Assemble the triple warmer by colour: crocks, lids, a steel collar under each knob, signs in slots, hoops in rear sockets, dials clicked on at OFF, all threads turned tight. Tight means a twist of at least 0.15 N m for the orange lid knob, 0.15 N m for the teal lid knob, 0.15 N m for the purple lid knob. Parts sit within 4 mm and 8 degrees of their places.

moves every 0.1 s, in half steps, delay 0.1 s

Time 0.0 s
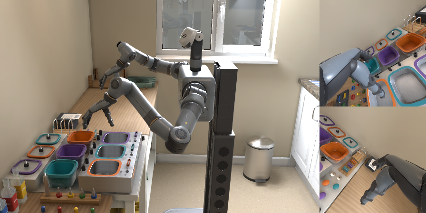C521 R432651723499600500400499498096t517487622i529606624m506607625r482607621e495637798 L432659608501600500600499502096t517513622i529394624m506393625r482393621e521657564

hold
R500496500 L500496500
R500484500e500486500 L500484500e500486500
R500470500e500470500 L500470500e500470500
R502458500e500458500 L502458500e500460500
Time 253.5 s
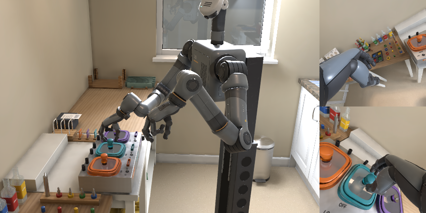C521 R442681621498600498400498508041t517518623i526576624m506576624r487540566e505651702 L501629516501600501596499527036t517480624i526427624m506427624r487460567e578647545

R507464558500472500500
R510476570500466500500
R509488574500464500500e516486595
R509496572500464498500e520480596
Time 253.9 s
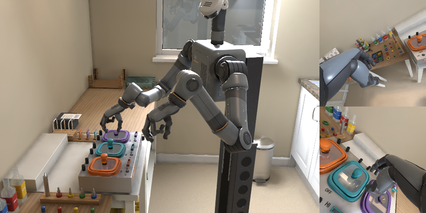C521 R444675637497600498402497481042t517518624i526576625m506576624r487540566e508649720 L501629517501600501596499527036t517480624i526427624m506427624r487460567e578647545

R510502570500464498500e525476591
R510506570500464500500e531470590
R509510572500464500500
R509512572500464498500
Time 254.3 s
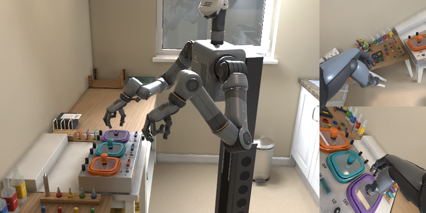C521 R446676651498600498409497458042t517518624i526576625m506576624r487540566e515643740 L501629516501600501596499527036t517480624i526427624m506427624r487460567e578647546

R509516572500464498500
R509518572500464500500
R509522572500464500500
R510524570500464498500
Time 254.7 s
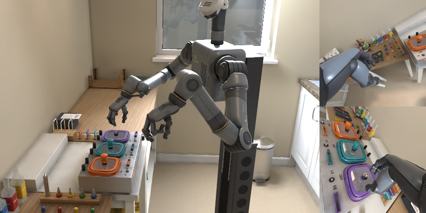C521 R448680666498600499425497434042t517518624i526576625m506576624r487540566e521631755 L501629517501600501596499527036t517480624i526427624m506427624r487460567e578647546

R509526572500464498500
R509530574500464500500
R509536572500462500500
R509542572500464498500
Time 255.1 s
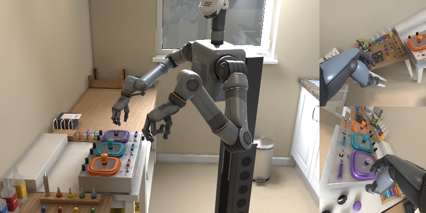C521 R450687682498600499445498416042t517518624i526576625m506576624r487540566e524616765 L501629517501600501596499527036t517480624i526427624m506427624r487460567e578647546

R509548572500464498500
R509556562500468500500
R507562548500474500500
R506552529502484498500
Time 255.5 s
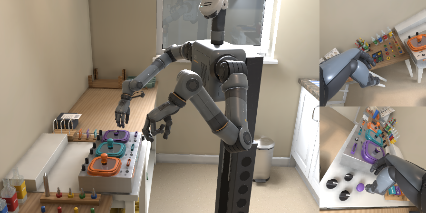C521 R451699695498600498466498406042t517518624i526576625m506576624r487540566e523611766 L501629517501600501596499527036t517480624i526427624m506427624r487460567e578647546

R502532512502492498500
R501516504
hold
hold
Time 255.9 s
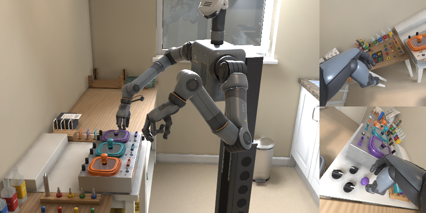C521 R452704697499600499469499405042t517518624i526576625m506576624r487540566e522614765 L501629517501600501596499527036t517480624i526427624m506427624r487460567e578647546

hold
hold
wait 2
R498518498
R498534498498500500500
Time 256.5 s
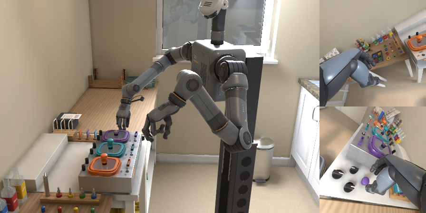C521 R451705697499600499469499405042t517518624i526576625m506576624r487540566e522615764 L501629517501600501596499527036t517480624i526427624m506427624r487460567e578647546

R498544498
R498546500t500503500i500497500m500498500
R500536500t500509500i499491500m500492500
R500520500t500511500i499489500m500488500
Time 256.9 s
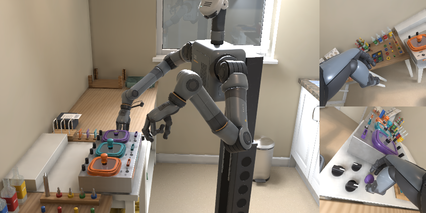C521 R451714696500600498469498405036t517521624i526573625m506574624r487540566e522622761 L501629517501600501596499527036t517480624i526427624m506427624r487460567e578647546

R500508500t500505499i500497499m500498499
Rt502519495i499490497m500492497r500500498
Rt504534486i499483494m500486494r500500497
Rt505537483i498479493m500482493
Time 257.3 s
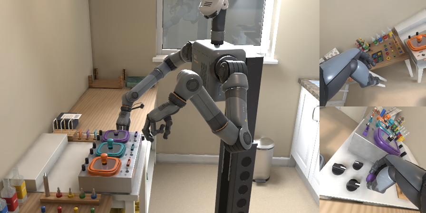C521 R451716696499600499469498405021t516530623i525568624m506567623r487541564e522622761 L501629517501600501596499527036t517480624i526427624m506427624r487460567e578647546

Rt504528489i499483495m500487495r500500497
Rt504528489i499482495m500486495r500500497
R500496500t504529489
R500480500t504528489r500500497
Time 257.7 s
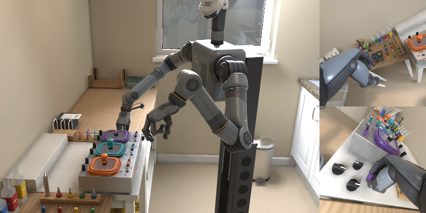C521 R451715696499600499469498405021t516530623i525567625m506567624r487541561e522622761 L501629517501600501596499527036t517480624i526427624m506427624r487460567e578647546

R498460500t504527490i499483495m500487495
R497436491500496500500t504525491i499484495m500488495r500501497
R497418477500490500500t503524491i499485495
R492410456500482500500r500501498
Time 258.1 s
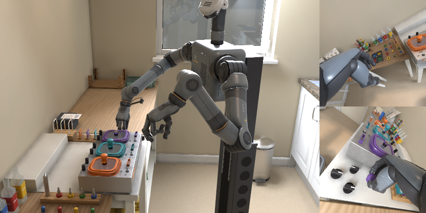C521 R451700693499600499474499403021t516529623i525567625m506567624r487541558e521615764 L501629517501600501596499527036t517480624i526427624m506427624r487460567e578647546

R489416440500476500500r500501499
R485422427500472500500t504526490i499484495r500501499e456492481
R484432419500470500500
R481440414500466500500
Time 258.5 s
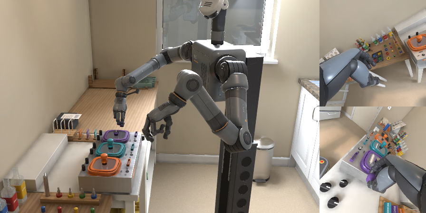C521 R448684677498600499496499400021t516529623i525567624m506567623r486542557e513613760 L501629517501600501596499527036t517480624i526427624m506427624r487460567e578647545

R481450410500464498500
R483468414500468498500
R485486425500472500500
R491504450498480502500
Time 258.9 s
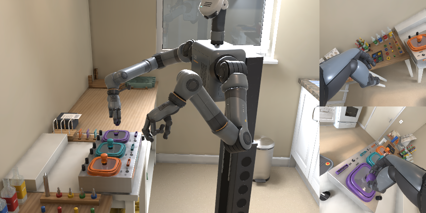C521 R444678661499600499517500401021t516529623i525567624m506567623r486542557e500619747 L501629516501600501596499527036t517480624i526427624m506427624r487460567e578647545

R497514477
R501512494500498500500
hold
R500500502
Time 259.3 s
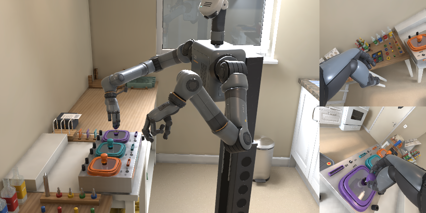C521 R444680658499600499521499402021t516529623i525567624m506567623r486542557e498621744 L501629517501600501596499527036t517480624i526427624m506427624r487460567e578647545

hold
hold
hold
hold
